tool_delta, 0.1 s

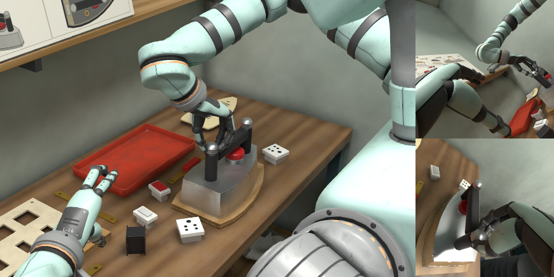R 20 512 892, 0 100 0, 90 0 43, 15, tips 13 26 104, 21 54 105, 5 53 105. L -135 484 657, 17 53 83, -10 85 -52, 81, tips 13 10 103, 18 -89 104, 3 -90 105. Base. Camera 650, 1 49 87, 100 -3 0

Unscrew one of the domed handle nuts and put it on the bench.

R501500499500500442485t501515495i498491497m500493497 L500500500500500500500i500500500 B500500500
